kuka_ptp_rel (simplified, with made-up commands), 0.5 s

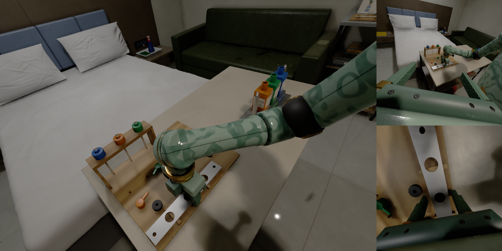R joints 8 27 -7 94 67 -117 7, 380 -352 32, 0 0 -100, -65 76 0, 58. L joints 38 51 -25 125 -93 69 -54, 395 108 425, 14 -93 -35, -99 -13 -6, 110. Torso joints 434. Base. Camera 350 -117 509, -1 -74 -67, -99 12 -12

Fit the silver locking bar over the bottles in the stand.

R: PTP_REL {A1 0.11, A2 -0.06, A3 -0.14, A4 0.08, A5 0.16, A6 -0.33, A7 0.28}
R: GRIP(1.2)
